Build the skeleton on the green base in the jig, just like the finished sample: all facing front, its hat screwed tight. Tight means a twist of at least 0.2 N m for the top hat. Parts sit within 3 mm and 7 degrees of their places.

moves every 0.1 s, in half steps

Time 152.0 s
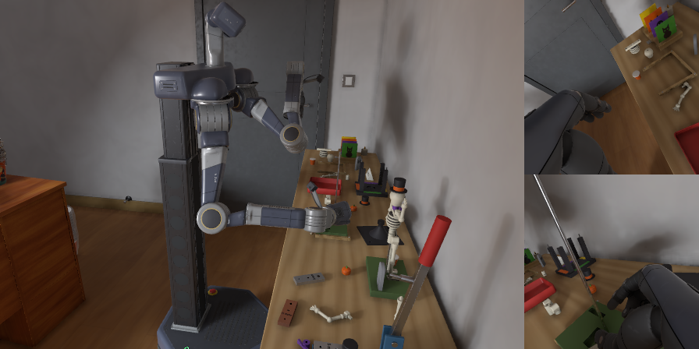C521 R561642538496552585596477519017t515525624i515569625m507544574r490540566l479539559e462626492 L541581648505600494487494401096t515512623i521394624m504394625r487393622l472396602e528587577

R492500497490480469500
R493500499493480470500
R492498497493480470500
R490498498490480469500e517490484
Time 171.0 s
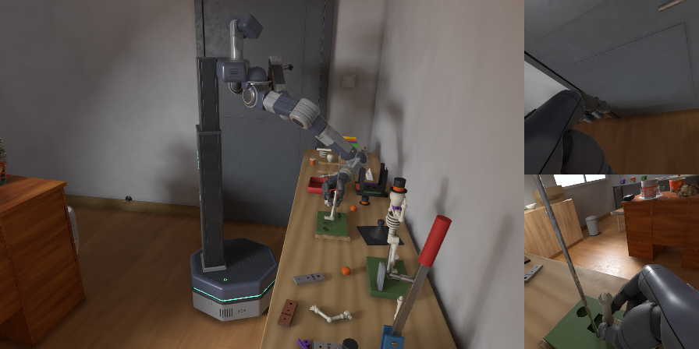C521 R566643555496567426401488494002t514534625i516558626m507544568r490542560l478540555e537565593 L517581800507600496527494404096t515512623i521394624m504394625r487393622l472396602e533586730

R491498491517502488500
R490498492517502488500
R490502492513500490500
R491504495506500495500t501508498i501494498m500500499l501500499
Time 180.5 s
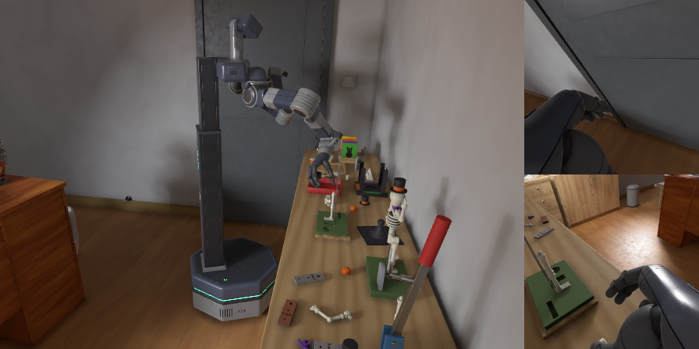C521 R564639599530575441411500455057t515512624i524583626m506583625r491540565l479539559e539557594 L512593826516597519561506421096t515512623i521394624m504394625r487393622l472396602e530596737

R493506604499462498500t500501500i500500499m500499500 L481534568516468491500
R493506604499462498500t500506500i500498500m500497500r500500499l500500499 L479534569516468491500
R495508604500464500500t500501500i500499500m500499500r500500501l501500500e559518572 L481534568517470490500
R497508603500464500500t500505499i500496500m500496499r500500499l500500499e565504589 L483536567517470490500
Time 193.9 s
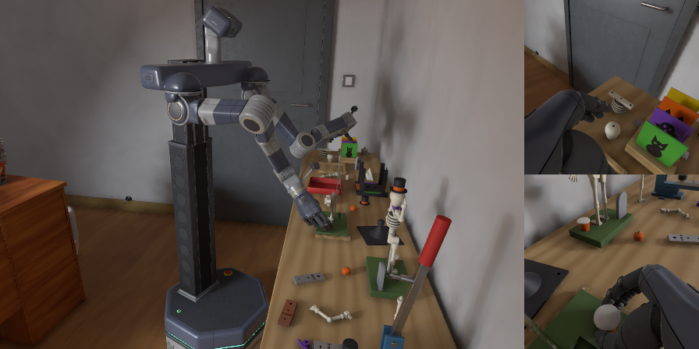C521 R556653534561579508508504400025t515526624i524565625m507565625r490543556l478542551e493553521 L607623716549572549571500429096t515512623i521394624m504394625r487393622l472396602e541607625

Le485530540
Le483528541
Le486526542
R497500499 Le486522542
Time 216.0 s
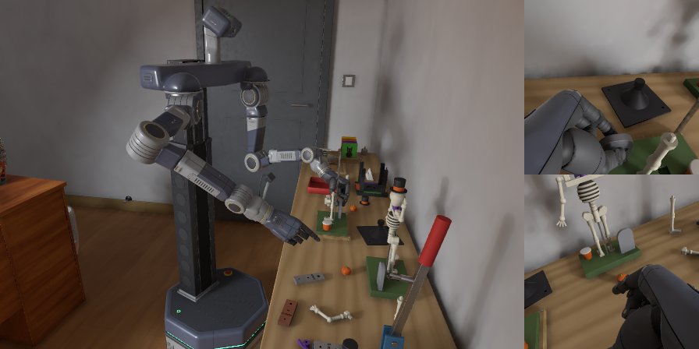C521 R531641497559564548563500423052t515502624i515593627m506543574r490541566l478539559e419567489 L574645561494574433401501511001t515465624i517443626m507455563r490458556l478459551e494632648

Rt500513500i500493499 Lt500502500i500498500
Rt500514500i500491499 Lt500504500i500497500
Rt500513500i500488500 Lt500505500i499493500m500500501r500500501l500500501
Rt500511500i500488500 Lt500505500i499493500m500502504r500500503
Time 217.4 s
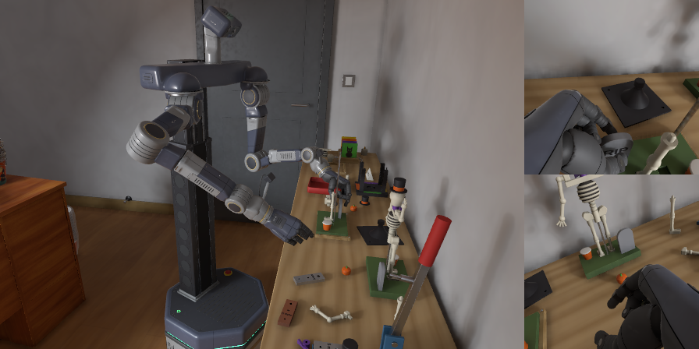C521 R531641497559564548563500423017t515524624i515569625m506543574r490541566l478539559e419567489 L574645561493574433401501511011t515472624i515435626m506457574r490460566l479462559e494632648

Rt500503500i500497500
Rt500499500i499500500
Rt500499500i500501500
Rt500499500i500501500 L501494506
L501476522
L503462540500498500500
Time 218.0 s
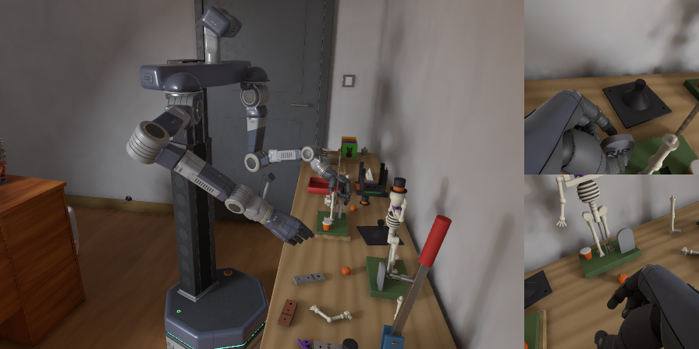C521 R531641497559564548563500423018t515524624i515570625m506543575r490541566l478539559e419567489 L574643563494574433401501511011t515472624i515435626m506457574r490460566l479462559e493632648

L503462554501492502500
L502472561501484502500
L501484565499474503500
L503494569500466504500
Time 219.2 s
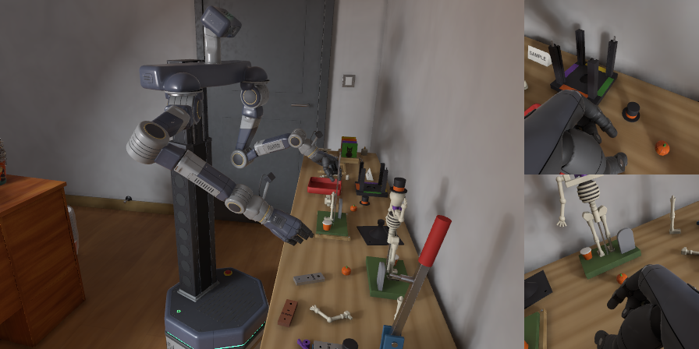C521 R531641497559564548563500423018t515524624i515570625m506543575r490541566l478539559e419567489 L578637608531576443417492445011t515472624i515435626m506457574r490460566l479462559e476630656

L504500571501462506500
L504500571500464504500
L504500571500464504500
L502500572501464506500
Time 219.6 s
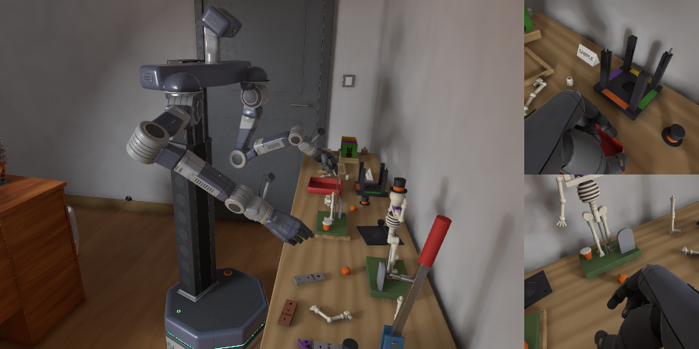C521 R531641497559564548563500423018t515524624i515570625m506543575r490541566l478539559e419567489 L579637624543577453436489424011t515472624i515435626m506457574r490460566l479462559e475630655

L504498571501464506500
L504498571501462506500
L505500568502462504500
L505500568502464504500
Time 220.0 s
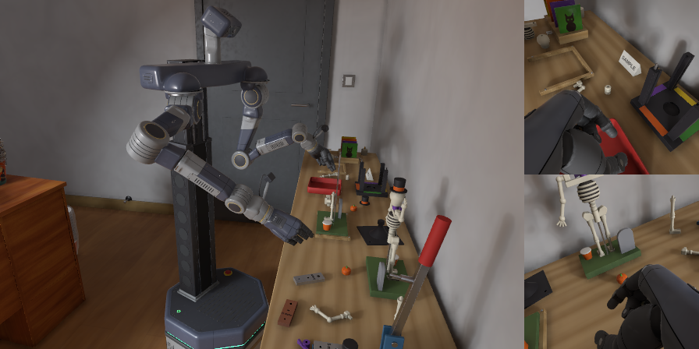C521 R531641497559564548563500423018t515524624i515570625m506543575r490541566l478539559e419567489 L581637639551579467461488409011t515472624i515435626m506457574r490460566l479462559e478631653

L504500566501466506500
L504498557500470504500
L503500545500476504500
L502500532502484504500
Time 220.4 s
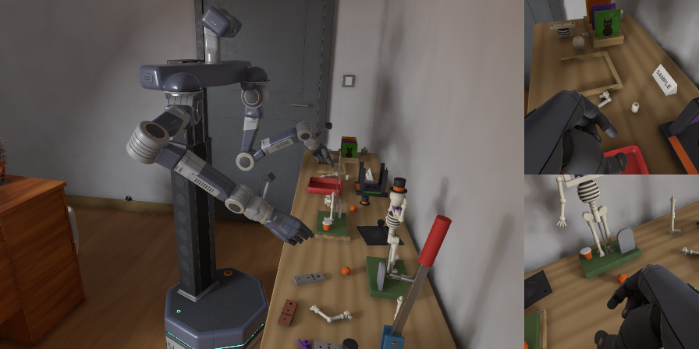C521 R531641497559564548563500423018t515524624i515570625m506543575r490541566l478539559e419567489 L582637652554582479483487402011t515472624i515435626m506457574r490460566l479462559e483632651

L499500518501492502500
hold
hold
hold
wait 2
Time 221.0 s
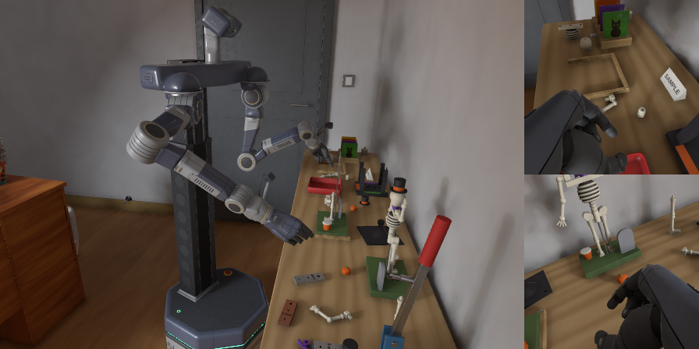C521 R531641497559564548563500423018t515524624i515570625m506543575r490541566l478539559e419567489 L582637654554582482487487402011t515472624i515435626m506457574r490460566l479462559e484632650

hold
R498500501
hold
hold
hold
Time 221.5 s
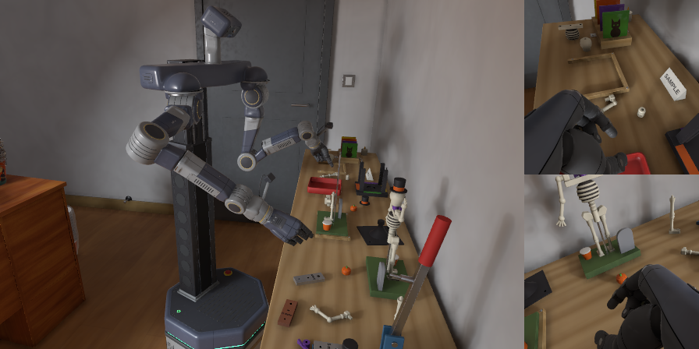C521 R531641497559564548563500423018t515524624i515570625m506543575r490541566l478539559e419568489 L582637654554582482487487402011t515472624i515435626m506457574r490460566l479462559e484632650

B500499501
B501494503
B502486507
B502478512
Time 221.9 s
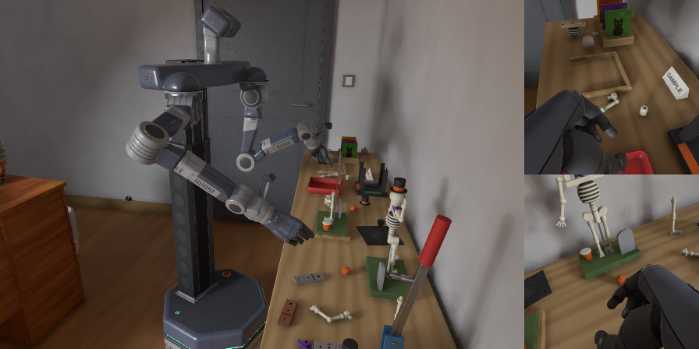C521 R532641495559565549564500424018t515524624i515570625m506543575r490541566l478539559e419568486 L580637654554582482488486402011t515472624i515435626m506457574r490460566l479462559e482632648

B503470517
B505462521
B506455524
B506449528
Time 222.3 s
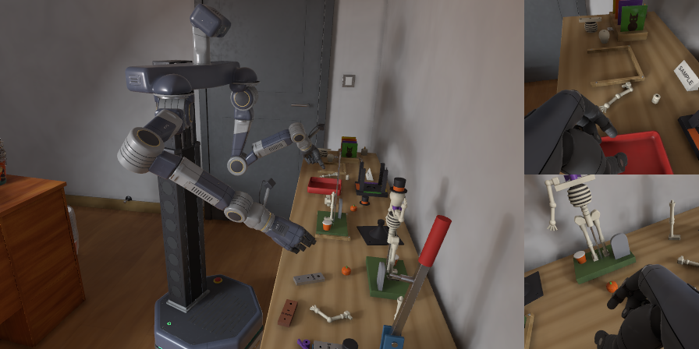C521 R531641485555564553569500428018t515524624i515570625m506543575r490541566l478539559e420568471 L568637646555582486495487401011t515472624i515435626m506457574r490460566l479462559e473632636

L499498498 B507445531
B508441533
B508438534
R500498500 B509436535
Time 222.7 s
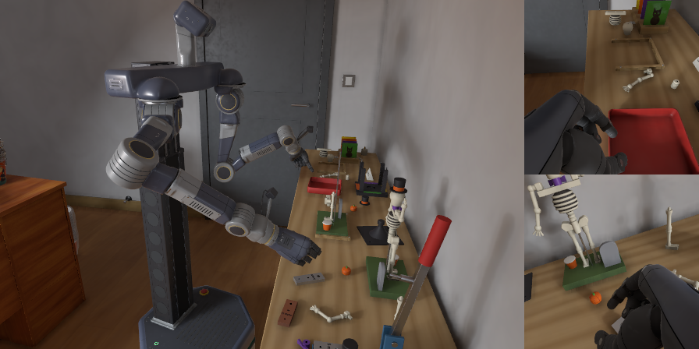C521 R533641470549564559577500436018t515524624i515570625m506543575r490541566l478539559e423568445 L553637635557582492505487401011t515472624i515435626m506457574r490460566l479462559e459632615

B509435535
B509436535
B508437535
B508440533
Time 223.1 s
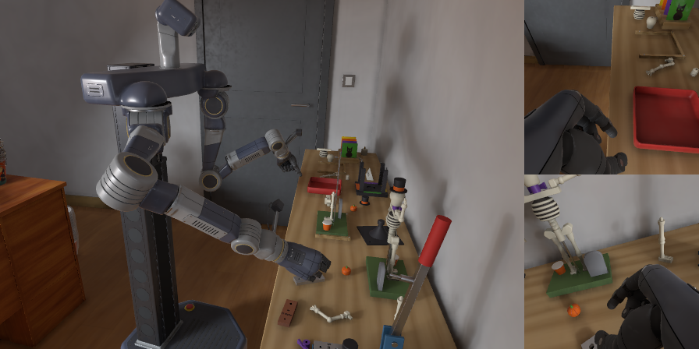C521 R536641455543564564583500444018t515524624i515570625m506543575r490541566l478539559e429567418 L538637620557582498516487402011t515472624i515435626m506457574r490460566l479462559e447632591

B507444531
B507449528
B506454525
B505461522
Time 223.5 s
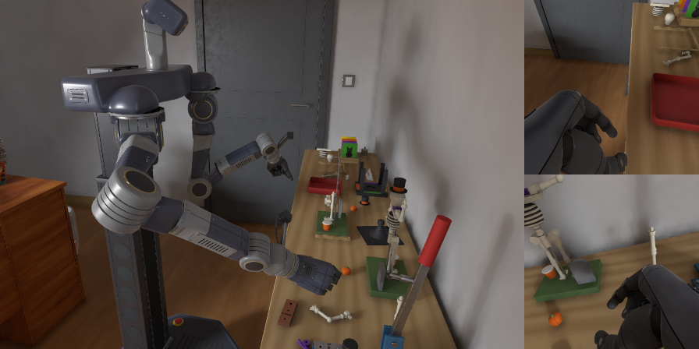C521 R539641443537564567588500452018t515524624i515570625m506543575r490541566l478539559e437567396 L527637608557582503524487404011t515472624i515435626m506457574r490460566l479462559e438632570

B504468518
B503476514
B501484509
B500492504
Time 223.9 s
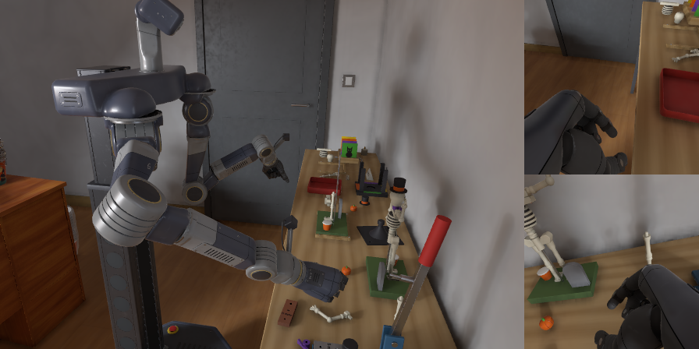C521 R541641438535564568589500455018t515524624i515570625m506543575r490541566l478539559e441567386 L523637603557582505528487405011t515472624i515435626m506457574r490460566l479462559e435632560

hold
hold
hold
hold
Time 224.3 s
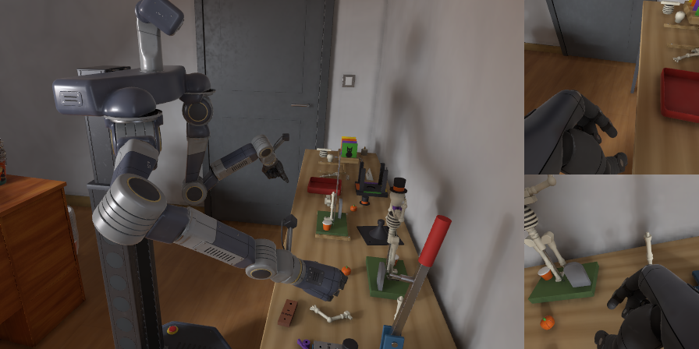C521 R541641439535564568589500455018t515524624i515570625m506543575r490541566l478539559e441567386 L523637603557582505528487405011t515472624i515435626m506457574r490460566l479462559e435632559

hold
hold
hold
hold
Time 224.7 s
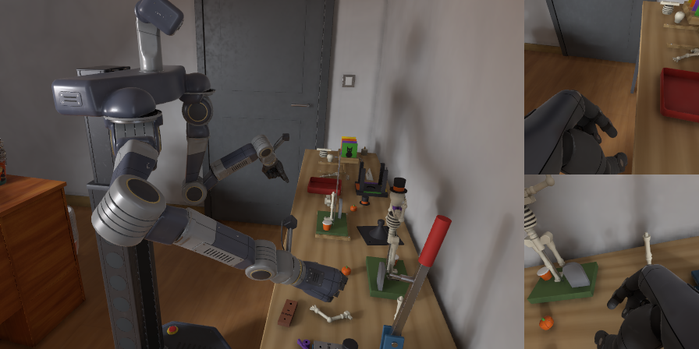C521 R541641438535564568589500455018t515524624i515570625m506543575r490541566l478539559e441567386 L523637603557582505528487405011t515472624i515435626m506457574r490460566l479462559e435632559

R518492492491496504500
R539486480481492507500
R556480472474490510500
R565478468470490512500
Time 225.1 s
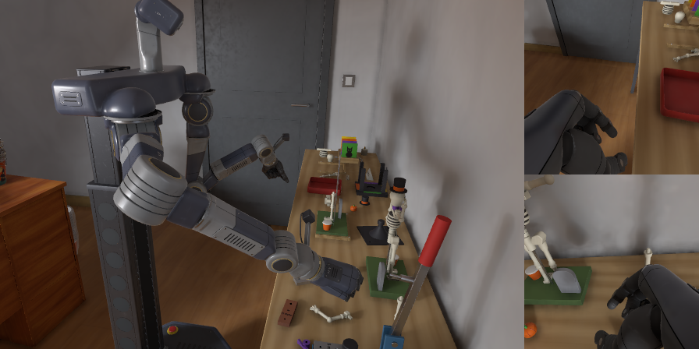C521 R550638433526576559592499461018t515524624i515570625m506543575r490541566l478539559e450559388 L523637603557582505528487405011t515472624i515435626m506457574r490460566l479462559e435632559

R568474466467490511500
R565476464466488511500
R561484456466488511500
R557492452467490511500
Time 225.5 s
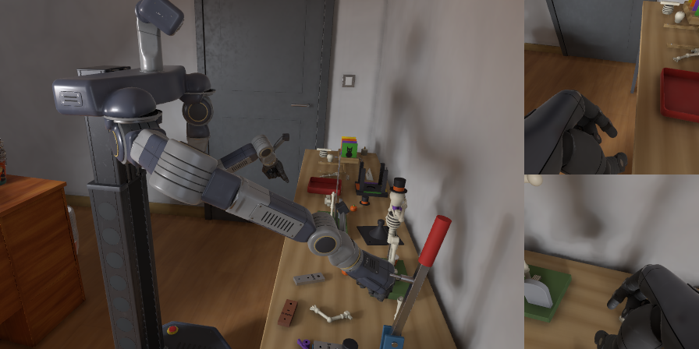C521 R564635423514590540595498469018t515524624i515570625m506543575r490541566l478539559e462554394 L523637603557582505528487405011t515472624i515435626m506457574r490460566l479462559e435632559

R551498448469490510500
R545504449471490509500
R534504458477492508500
R524502471483494506500
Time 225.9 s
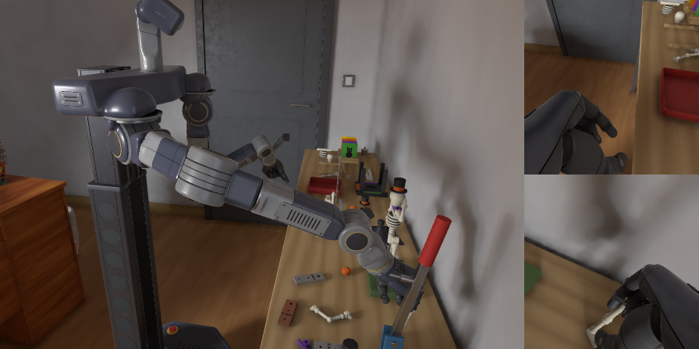C521 R573636412505597523597500476018t515524624i515570625m506543575r490541566l478539559e471558401 L523637603557582505528487405011t515472624i515435626m506457574r490460566l479462559e435632559

R510500484490498502500
hold
hold
R498498501
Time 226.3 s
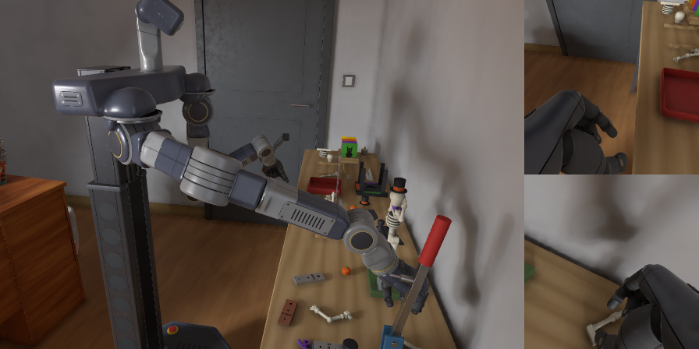C521 R574636411505598520597500477018t515524624i515570625m506543575r490541566l478539559e473558402 L523637603557582505528487405011t515472624i515435626m506457574r490460566l479462559e435632559

hold
hold
hold
R497498503500498500500i500499500
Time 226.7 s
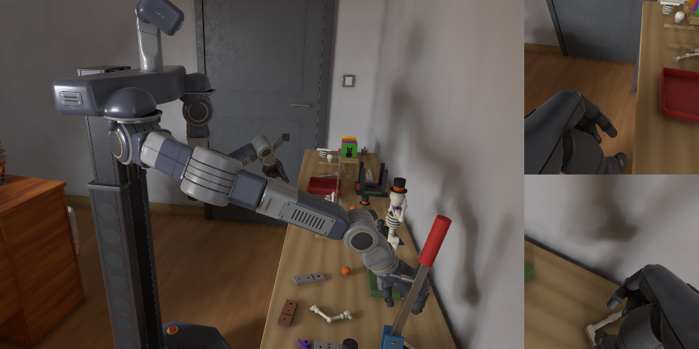C521 R574636411505598520597500477018t515524624i515570625m506543575r490541566l478539559e473558402 L523637603557582505528487405011t515472624i515435626m506457574r490460566l479462559e435632559

R496500506493492499500t500502500i500498500
R495504509485486496500t501507499i501493499m500500498r500500499l500501499
R493506514480482494500t500501500i500498500m500501500r500499500l501500500
R491506515476480496500t500505499i500495499m500500499l501500499e499496498
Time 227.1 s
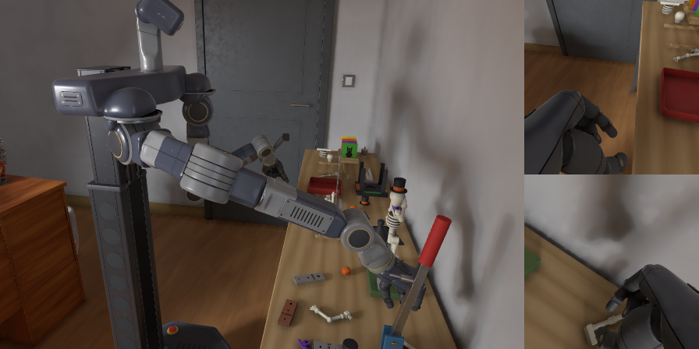C521 R574638412506599509599495488012t515528624i516566625m506544574r490540565l479539559e473557402 L523637603557582505528487405011t515472624i515435626m506457574r490460566l479462559e435632559

R491506515476476496500t500499500i499500500m500500501r500500501l500500501e499502498
R492508517475476494500t500504499i500496499m500500499r500500499l500500499e500498500
R491508515475476494500t500498501i500502501m500500501r500500501l500500501
R491510515476476496500
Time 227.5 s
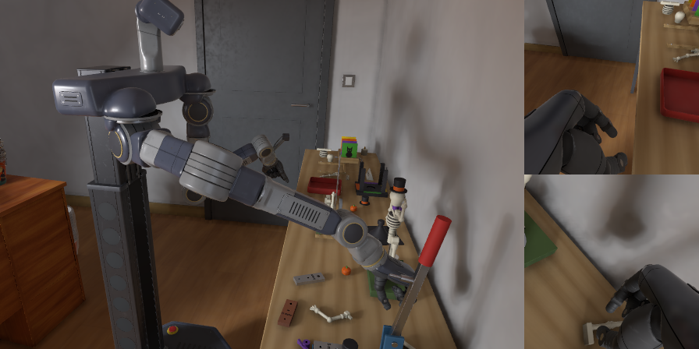C521 R572640415509599491599491508011t515529624i516565625m506543574r490540566l479539559e473556402 L523637603557582505528487405011t515472624i515435626m506457574r490460566l479462559e435632559

R494510511473476495500r500500501
R497512508475476494500e508498507
R500514504476478496500e501514502
R500518500476478496500
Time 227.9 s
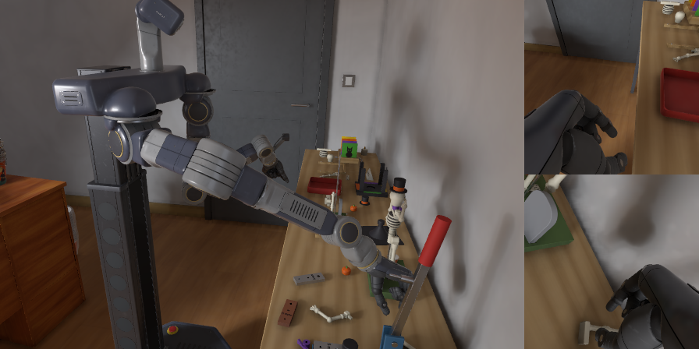C521 R573643415516595475596491528013t515527624i516566626m506543574r490540566l479539560e474556404 L523637603557582505528487405011t515472624i515435626m506457574r490460566l479462559e435631559

R503518497475476494500e512504512
R507520490475476494500e520494524
R508520490475476494500e524494529
R507520492475478494500e520504519
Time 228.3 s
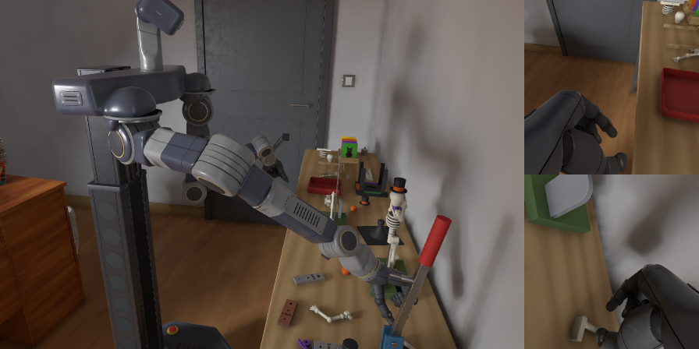C521 R575647413527588461588494546013t515527624i516566626m506543574r490540566l479539560e478555407 L523637603557582505528487405011t515472624i515435626m506457574r490460566l479462559e435631559

R505520491476480496500e513512514
R503520492480480496500
R503514492483484497500
R502510495488490497500
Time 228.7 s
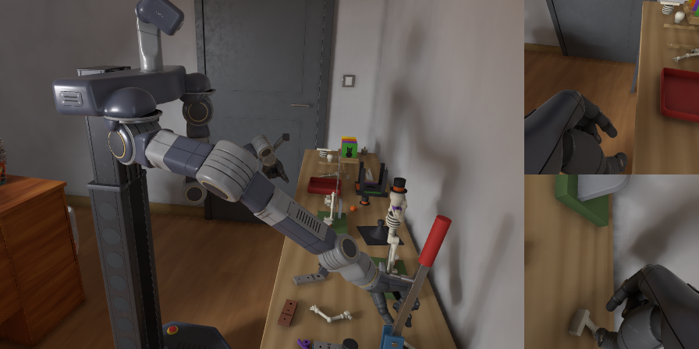C521 R577651410534581452581500558013t515527624i516566626m506543574r490540566l479539560e480558409 L523637603557582505528487405011t515472624i515435626m506457574r490460566l479462559e435632559

R499504498495494498500
R497500499497498499500
hold
hold
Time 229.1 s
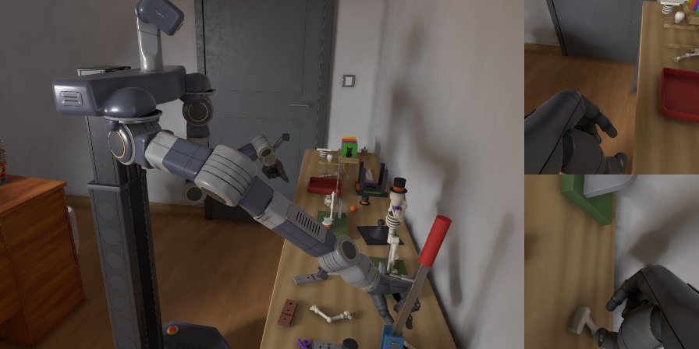C521 R577652410536580451580500560013t515527624i516566626m506543574r490540566l479539560e479561409 L523637603557582505528487405011t515472624i515435626m506457574r490460566l479462559e435632559

hold
hold
R495498504
hold
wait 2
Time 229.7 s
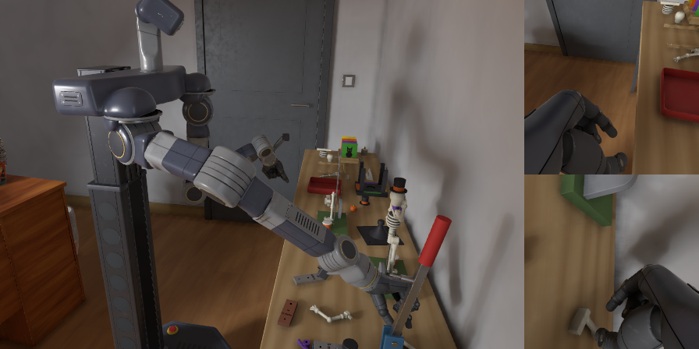C521 R577652410536580451580500560013t515527624i516566626m506543574r490540566l479539560e478561408 L523637603557582505528487405011t515472624i515435626m506457574r490460566l479462559e435632559

R502514490
R511528480e535502548
R514526483501500497500e526516537
R508522490502500499500e511526519
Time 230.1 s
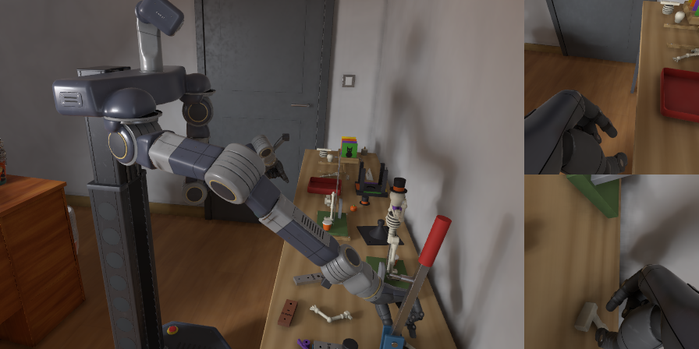C521 R579656407536580452580499560013t515527624i516566626m506543574r490540566l479539560e483562414 L523637603557582505528487405011t515472624i515435626m506457574r490460566l479462559e435632559

R503518488e505528511
R504516489e500528509
R502508495e503520507
Re503506505
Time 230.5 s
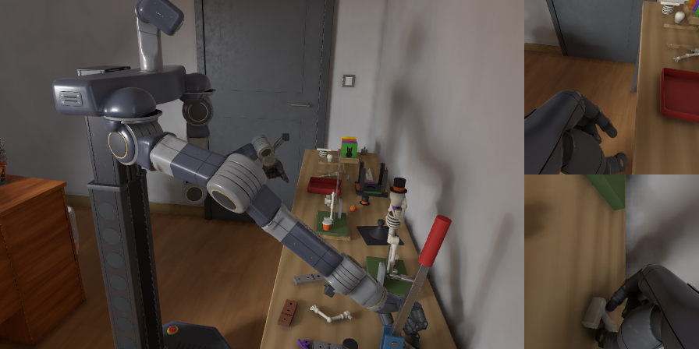C521 R581660405536580452580499559013t515527625i516566626m506543574r490540566l479539560e484567416 L523637603557582505528487405011t515472624i515435626m506457574r490460566l479462559e435632559

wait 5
R497500499
hold
hold
R497500499t500505500i500495500
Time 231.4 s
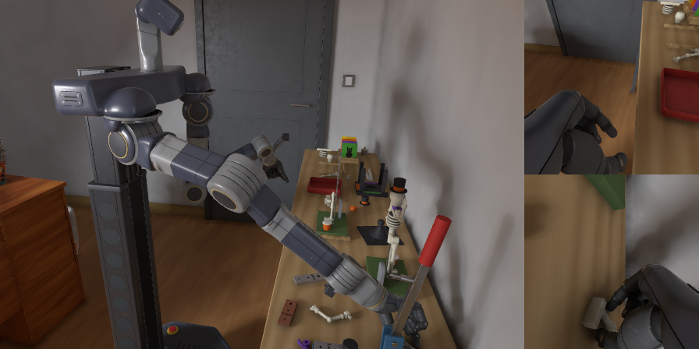C521 R581660405536580452580499559013t515527624i516566626m506543574r490540566l479539560e484567416 L523637603557582505528487405011t515472624i515435626m506457574r490460566l479462559e435632559

R499502498t500506500i500494500
Rt500506500i500493500
Rt501505500i501493500
Rt500505500i501492499
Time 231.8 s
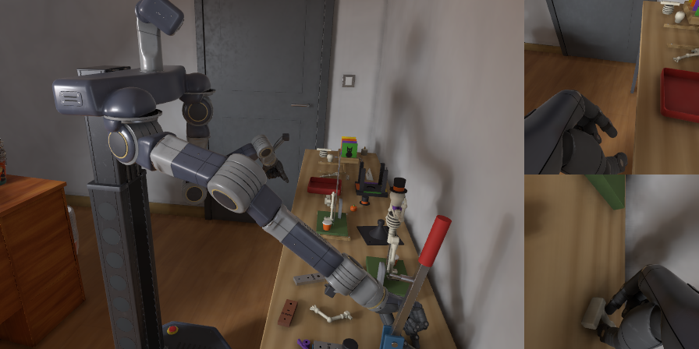C521 R581660405536580452580499560004t515534625i515561627m506543574r490540566l479539560e484567416 L523637603557582505528487405011t515472624i515435626m506457574r490460566l479462559e435632559

Rt500505500i501491499
Rt500505500i501491499
Rt500502499i501495498
Rt501507497i502491496m500500498r500500498l500500498
